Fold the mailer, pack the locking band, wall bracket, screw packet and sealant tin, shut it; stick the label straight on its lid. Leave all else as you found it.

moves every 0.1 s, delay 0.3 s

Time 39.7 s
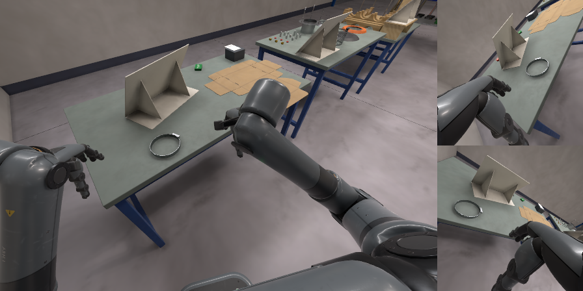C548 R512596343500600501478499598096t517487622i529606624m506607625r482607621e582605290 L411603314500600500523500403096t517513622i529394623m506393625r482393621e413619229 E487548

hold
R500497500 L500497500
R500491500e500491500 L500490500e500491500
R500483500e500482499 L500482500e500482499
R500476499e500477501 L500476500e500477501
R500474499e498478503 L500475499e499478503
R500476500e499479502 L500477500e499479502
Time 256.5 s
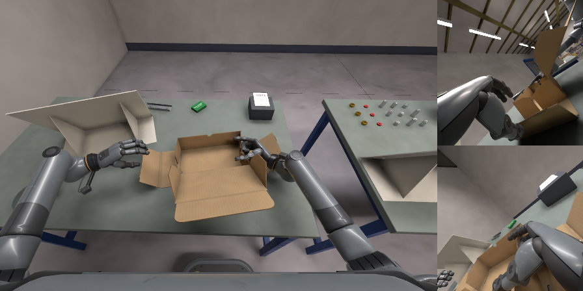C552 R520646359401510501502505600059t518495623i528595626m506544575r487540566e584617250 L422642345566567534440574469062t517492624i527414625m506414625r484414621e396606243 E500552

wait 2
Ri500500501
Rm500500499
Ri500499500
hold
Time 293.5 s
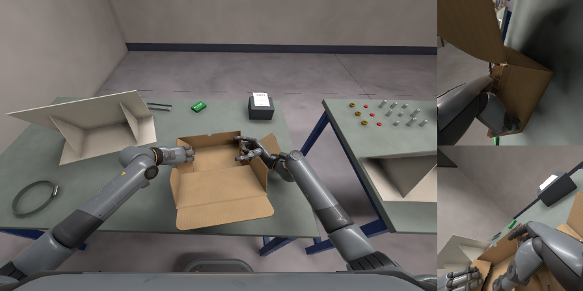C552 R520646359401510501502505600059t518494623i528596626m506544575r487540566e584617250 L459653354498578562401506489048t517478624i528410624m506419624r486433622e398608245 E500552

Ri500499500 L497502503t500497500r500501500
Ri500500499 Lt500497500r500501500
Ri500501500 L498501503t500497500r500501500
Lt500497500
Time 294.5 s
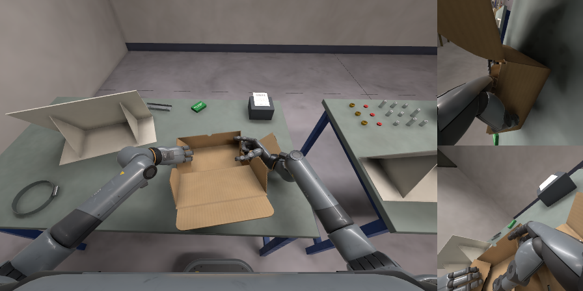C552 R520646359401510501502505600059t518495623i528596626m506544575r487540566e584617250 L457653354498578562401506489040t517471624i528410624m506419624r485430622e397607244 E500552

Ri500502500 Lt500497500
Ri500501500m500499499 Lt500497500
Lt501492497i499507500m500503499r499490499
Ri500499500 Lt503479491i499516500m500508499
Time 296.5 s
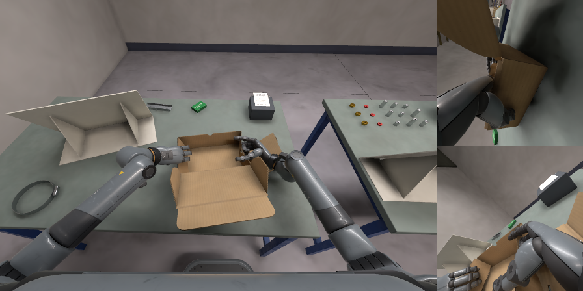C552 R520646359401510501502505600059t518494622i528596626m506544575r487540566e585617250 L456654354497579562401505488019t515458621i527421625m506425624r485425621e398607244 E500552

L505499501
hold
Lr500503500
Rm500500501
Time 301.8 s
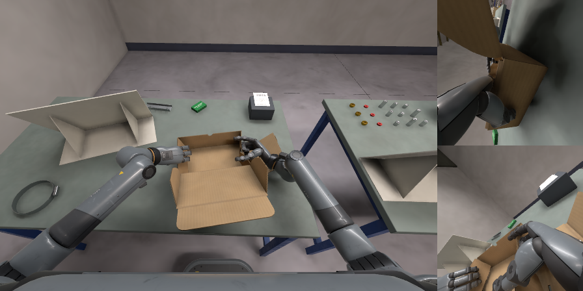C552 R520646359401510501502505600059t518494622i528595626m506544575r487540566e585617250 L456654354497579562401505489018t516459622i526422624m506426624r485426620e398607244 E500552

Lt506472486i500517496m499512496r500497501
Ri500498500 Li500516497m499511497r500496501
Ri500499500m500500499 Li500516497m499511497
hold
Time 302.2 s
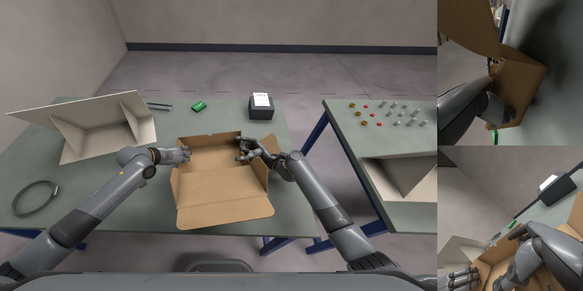C552 R520646359401510501502505600060t518494622i528596626m506544576r487540566e585617250 L456654354497579562401505488018t516459622i526423624m506427624r485430620e398607244 E500552

Ri500501500 L505500501t505479491i500512498m499509497r500501500
L506504501t502493497i500504499m500503499r500501500
L508509500t500501500i500499500m500499500r500499500
Rm500499500 L508513500500501499500i500498500m500498500
L506516501499502498500t501499499i500497500m500497500r500497500
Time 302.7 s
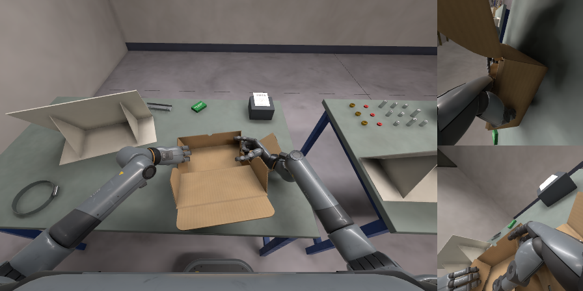C552 R520646359401510501502505600060t518494622i528597626m506544575r487540566e585617250 L457654354497578562401505488018t517459622i526423624m506427624r485427621e398607244 E500552

Ri500500499 L505514502499502497500t502498499i500498500m500497500r500497500
L504515502500503497500t502497499i500497500m500497500r500497500
L504516502500503498500i500497500m500498500r500499500
L504517502500502499500t503493498m500501500r500502500
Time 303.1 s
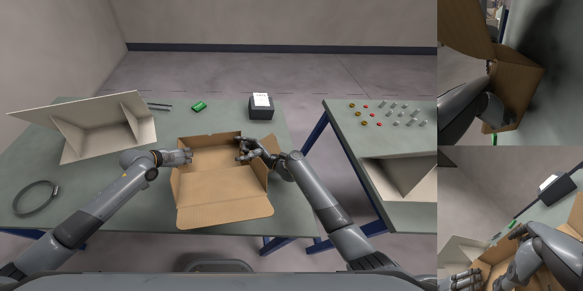C552 R520646359401510501502505600060t518494622i528598626m506543575r487540566e584617251 L458656354500578562401508490028t514467623i527420624m506425624r485425621e398608245 E500552

Ri500499501 L503517502t504491497m500503500r500503500
Ri500498501m500501500 Lt505489497i500501500m500504500
R503513499i500497501 L503517502501501500500t505487497m500504500
Lt505486497i500502500
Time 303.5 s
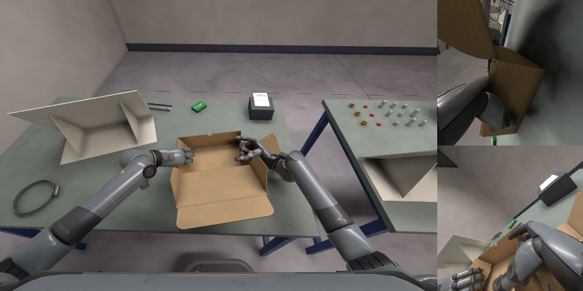C552 R520646360401510501502505600059t518495623i528598625m506543575r487540566e584618251 L459657355504578562401511492035t514471624i527417624m506423624r485425621e397606247 E500552

Ri500497501 Lt506485496i500503500
Lt506483496i500504500m500503500
Lt507482495i500504500
Lt507481495i500504500m500503499
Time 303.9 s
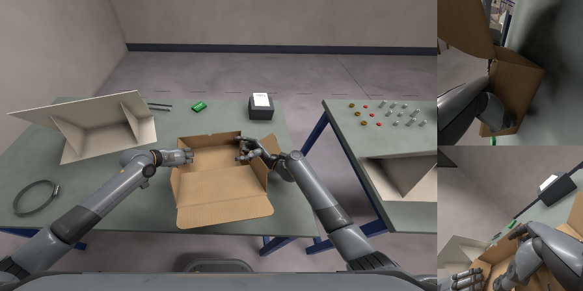C552 R520646360401510501502505600058t518496623i528597626m506544575r487540566e584618251 L459657355504579561401511492032t514471623i527419624m506426624r485426621e397606248 E500552

R501513499 L502516502t507480495
Ri500499500m500499501 Lt508479494
Lt508478494i500502500
Lt508477493
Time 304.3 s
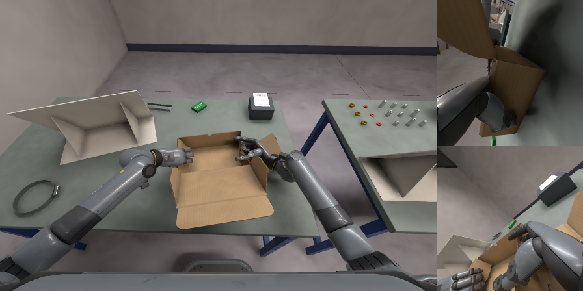C552 R520646360401510501502505600058t518496623i528596626m506544575r487540566e584618251 L459657355503579561401510492029t514470623i526422624m506428624r485426621e397606247 E500552

Ri500500499 Lt508477493m500501500
Ri500501500m500500499 Lt508476492i500502500
Ri500501500 Lt508476492
Ri500500501 Lt508475491
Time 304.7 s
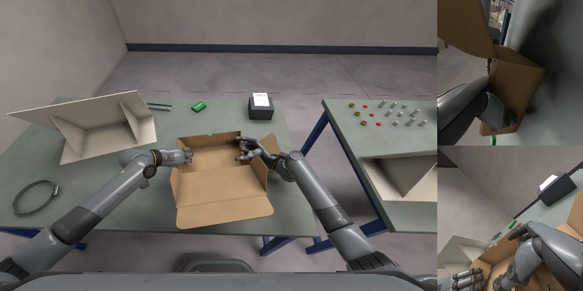C552 R520646360401510501502505600058t518496623i528596626m506543576r487540566e584618251 L458657355502579562401510491027t515468623i526423624m506428624r485426621e397607247 E500552

Ri500499500 Lt508474491m500501500
Ri500498500 Lt508474490i500503499
Ri500499500 Lt508473490
Lt508473489m500500499
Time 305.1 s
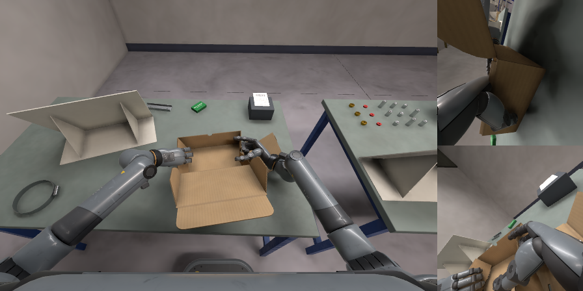C552 R520646360401510501502505600059t518496623i528598626m506543575r487540566e584618251 L458657355502579562401509491026t516468623i526423624m506428624r485426621e397607247 E500552

Lt508472489
Rm500501500 Lt508472488
Lt508471488i500503500
Lt509471488
Lt509471487m500501500
hold
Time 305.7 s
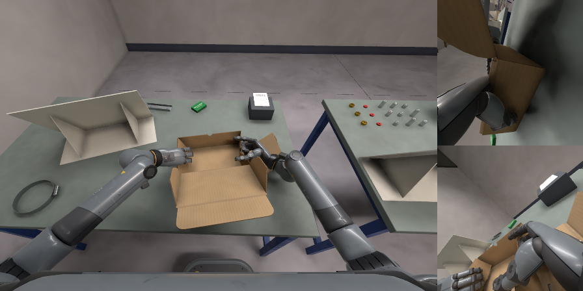C552 R520646360401510501502505600059t518496623i528597626m506544575r487540566e584618251 L458657355501579562401509490025t516467623i526423624m506427623r485426621e397607247 E500552

Ri500500499 Lt509470487
hold
Ri500501500
Ri500501500m500499500 Lm500501500
Ri500499500 Lm500501501
Ri500498500
Li500504500
Ri500499501 Lt508470487
hold
Ri500498501
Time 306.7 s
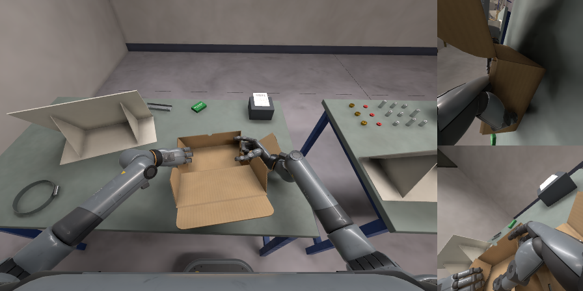C552 R519646360401510501502505600058t518496623i528596626m506544575r487540566e584618251 L458657355501579562401509490025t516467623i526424624m506427625r485426621e397607247 E500552

hold
Lm500501499
hold
Ri500499500
hold
Ri500500499
Ri500501500
Ri500501500
Rm500501500
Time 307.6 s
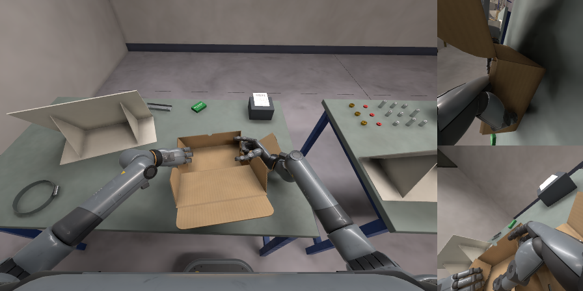C552 R520646360401510501502505600058t518496623i528596626m506543575r487540566e584618251 L458657355501579562401509490025t516467623i526424624m506427624r485426621e397607247 E500552

Ri500499500
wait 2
Rt488498498
L506517501t505482494i499507500m500502500r500504500
L507517501t504475490i499514498m500506499
L507517501t506464482i498521495m500510497
Ri500499500
Rm500499500 L507517502
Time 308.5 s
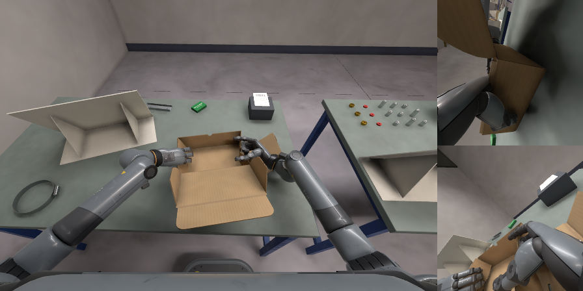C552 R520646360401510501502505600058t518496623i528597626m506544575r487540566e584618251 L459657355501579562401509490024t515468623i526427624m506429624r485429621e398607247 E500552

L507516502502502500500
Ri500499500 L506516502502501502500
L505516501502501503500
R503513500 L505515501502500503500
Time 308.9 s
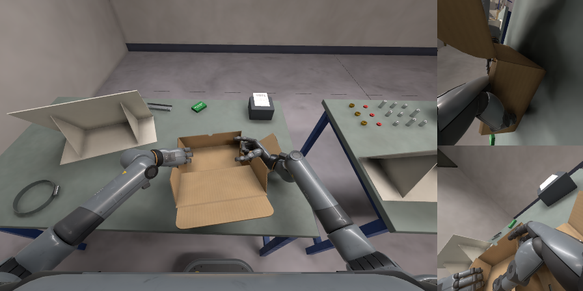C552 R520646360401510501502505600059t518495623i528596626m506544575r487540566e584618251 L459657355499580560401508488017t513467623i525432623m506434622r485430621e399608247 E500552

Ri500499501 L505515501502499504500m500503499
L504515501502498505500
R502513500 L504514501502497505500
Ri500498500 L504514501502498504500
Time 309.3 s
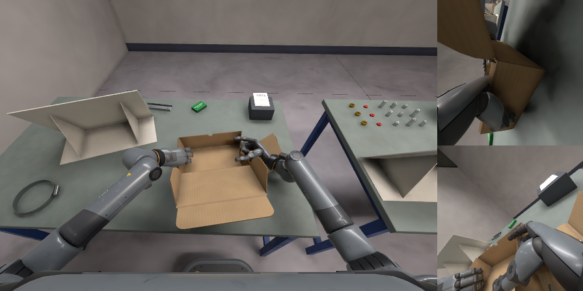C552 R520646359401510501502505600059t518494622i528595626m506543575r487540566e585618251 L458658355492580559401502485012t513463622i525434623m506435622r485430621e401610246 E500552

Ri500499500
L505513501502500501500
Ri500501500 Lt509471485
hold
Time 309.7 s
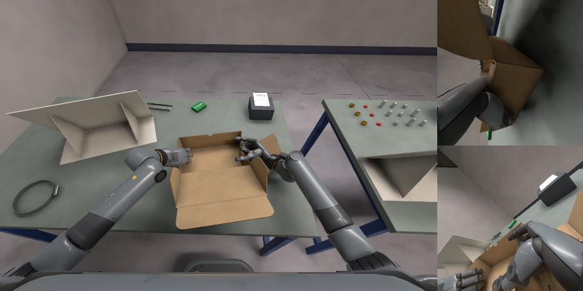C552 R520646359401510501502505600059t518494622i528595626m506543575r487540566e584618251 L457658354486580559402497481009t512461621i525435622m506435622r485430621e404612245 E500552

Ri500501500
L505513501502501501500
hold
Ri500500499
Ri500501499
hold
Lt509467483i499513496m500506499r500502500
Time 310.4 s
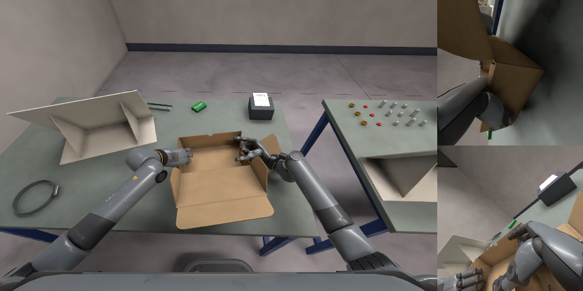C552 R520646359401510501502505600060t518494622i528597626m506543575r487540566e585618251 L457658354485580559402496481009t512461621i525436622m506435622r485430621e404612245 E500552

Rm500501500 Lr500504500
Ri500501500
Ri500500501
hold
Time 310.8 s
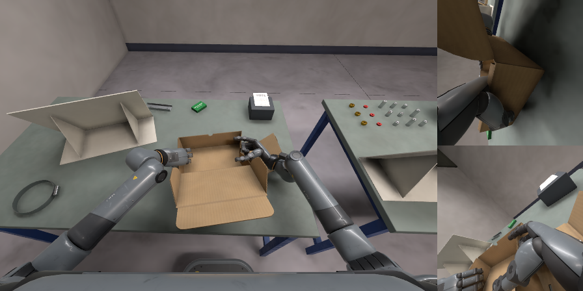C552 R520646359401510501502505600060t518494622i528597625m506543575r487540566e585618251 L457658354485580558402496480007t512460621i525437622m506437622r486432621e404612245 E500552

Ri500498500
Ri500498500
Ri500500499
hold
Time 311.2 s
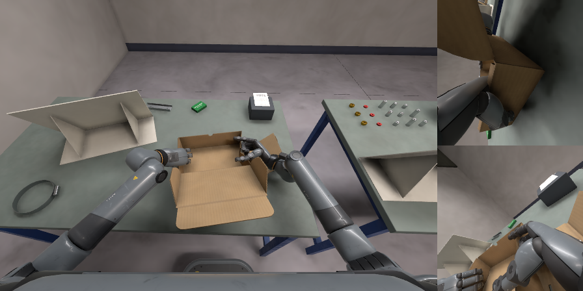C552 R520646359401510501502505600061t518494622i528597626m506544575r487540566e585618251 L457658354485580558402496480007t511460621i525437622m506437622r486434621e404612245 E500552

hold
Ri500501500
Rm500499500
Ri500500501
hold
Ri500499500
hold
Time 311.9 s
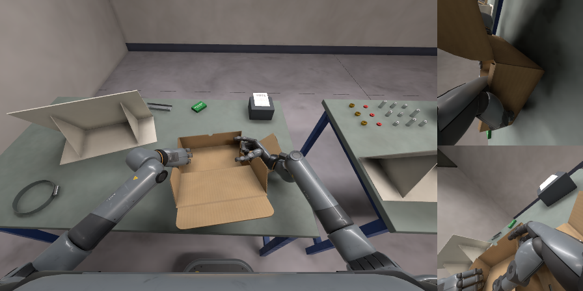C552 R520646359401510501502505600060t518494622i528597626m506544575r487540566e585618251 L457658354485580558402496480007t511460621i525437622m506437622r486434621e404612245 E500552

Ri500499500
Ri500501500
hold
hold
hold
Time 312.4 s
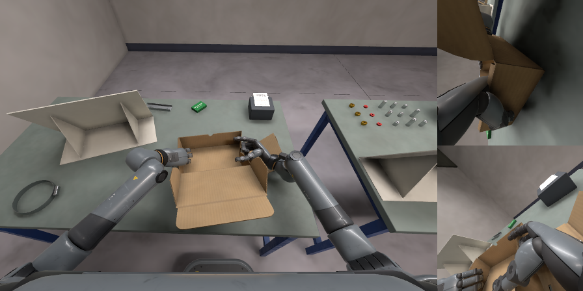C552 R520646359401510501502505600061t518494622i528598626m506543575r487540566e585618251 L457658354485580558402496480007t511460621i525438622m506437622r486434621e404612245 E500552

Ri500501500
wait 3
Ri500501499
hold
Ri500502499
hold
Ri500502500m500501500
Ri500501500
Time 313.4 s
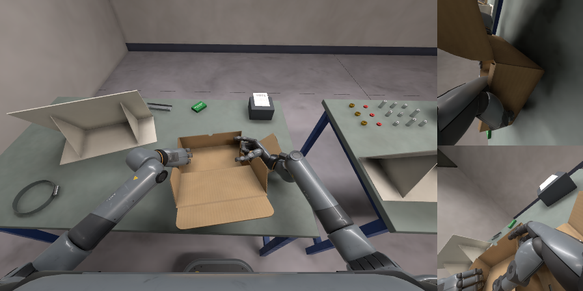C552 R520646359401510501502505600060t518494622i528597625m506543575r487540566e585618251 L457658354485580558402496480007t511460621i525438622m506437622r486434621e404612245 E500552

hold
Ri500499500
hold
hold
hold
hold
Rm500499500
hold
Ri500499500
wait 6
Ri500499500
hold
hold
hold
hold
Ri500499501
hold
hold
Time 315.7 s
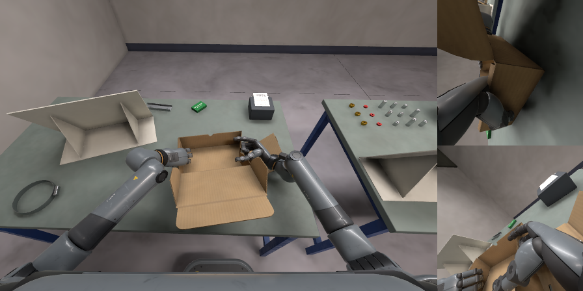C552 R520646359401510501502505600059t518494622i528594626m506543575r487540566e585618251 L457658354485580558402496480006t511460621i525438622m506437622r486434621e404612245 E500552

hold
Ri500499500
Rt487500499i500500499
L506512502502503499500t506481492i500506498m500502499
Ri500501500 L507512503503505497500t501498500i500501500m500501500
Rt488502499 L507513503503507495500t500499500i500499500m500500501r500501500
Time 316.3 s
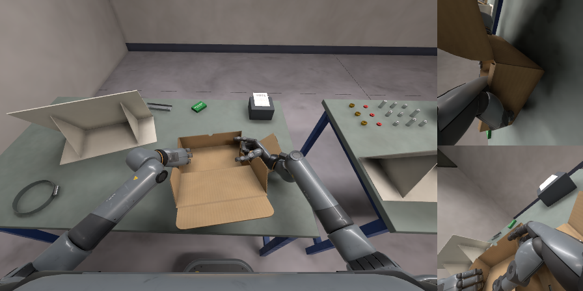C552 R520646359401510501502505600059t518493622i528595626m506543575r487540566e585618251 L457658354485580558402496480006t511460621i525438622m506437622r486434621e404612245 E500552

Rt488502498m500501500 L506513503503507494500t500497499i500499500m500499500
Rt488501498 L505514503503507493500i500500499m500500499r500501500
L504515503503507493500i500501500m500502500
Rt488501499 L503515503503506494500t507497500i501493502m500496503r500502500
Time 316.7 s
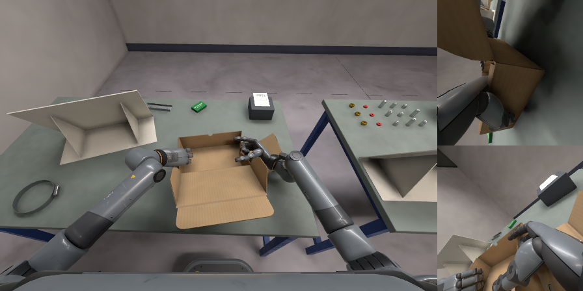C552 R520646359401510501502505600061t518493623i528596626m506543575r487540566e584618251 L459658355493580560401501486014t511468623i525437622m506438622r486434621e400610247 E500552

L503516504t507488498i500497502m500496502
Ri500500499 L503516503t507478495i500503500m500499501
L503516502t506469490i499511497m500504498
Rt487499498i500501500m500499500 L503516502502503498500t506468489i499511497m500505498
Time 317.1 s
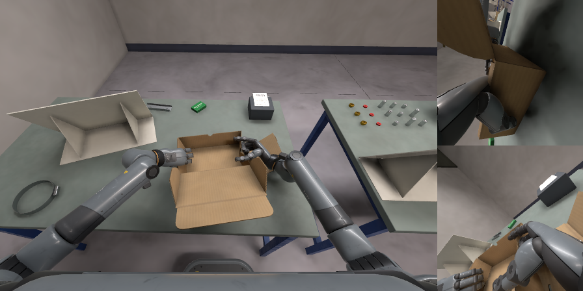C552 R519646360401510501502505600059t518495623i528596626m506544575r487540566e584618251 L460658355502579561401509491024t512475624i525433624m506436624r486436621e397607249 E500552

Ri500501500 Lt506471491i499507498m500503499
Ri500500501 Lt506473492i500503499m500500501
Rt488500498i500499500 Lt506476493i500501500m500498501
Ri500498500 Lt505478494i500499500
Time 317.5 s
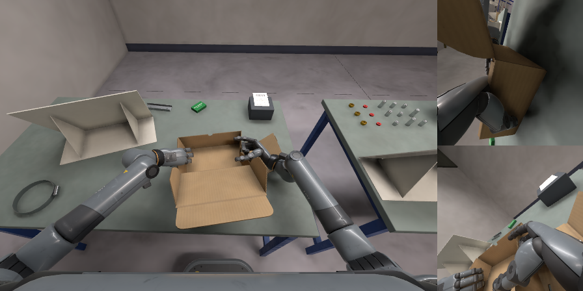C552 R520646360401510501502505600059t518495623i528597626m506544575r487540566e584618251 L460658355502579561401509491018t513473624i525439623m506439622r486437621e397607249 E500552

Ri500498500 Lt505481495i500498500m500498500
Rt488500499 Lt505482496
Li500499500
Rm500501500 Lt505479495i500502500
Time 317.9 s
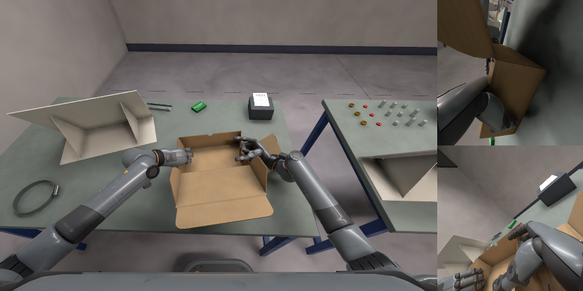C552 R520646360401510501502505600058t518495623i528595626m506543575r487540566e584618251 L460658355501579561401509491019t513473624i525438623m506437623r486437621e397607248 E500552

L503517502t506471491i500506499m500502499
Rt488500498 Lt508460483i499513496m500506498
L503517502502503498500t508456480i499514495m500507498
Ri500499500 L503517502502502499500m500505498
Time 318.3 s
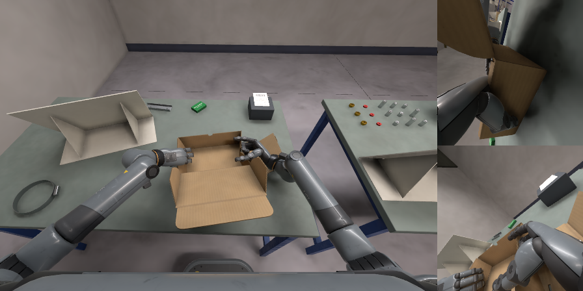C552 R520646360401510501502505600059t518494623i528596626m506544575r487540566e584618251 L460658355502579561401509491021t513474624i525436623m506436623r486437621e397607249 E500552

Rm500500501 L504517501502502500500
L504517501502502501500
L504516501502502502500
Ri500499500 L504516501502502503500
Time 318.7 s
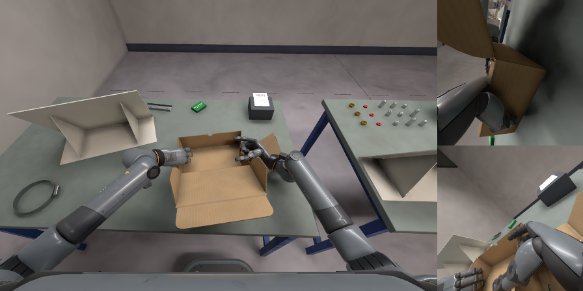C552 R520646360401510501502505600059t518495623i528595626m506544575r487540566e584618251 L459658355497580560401506487008t513469623i524446621m506443621r486437621e399609248 E500552

Ri500498501 L504515501502501503500
L504515501502500503500
L504515501502500503500
Rm500500499
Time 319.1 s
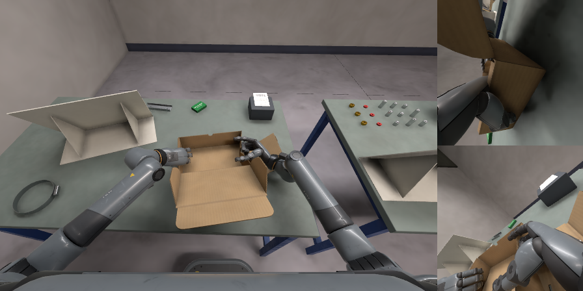C552 R520646360401510501502505600059t518494623i528595626m506544576r487540566e584618251 L458658355489580559401499483005t512465622i524445621m506443620r486437621e402611247 E500552

Ri500499500
Lt509466483
Ri500500499
hold
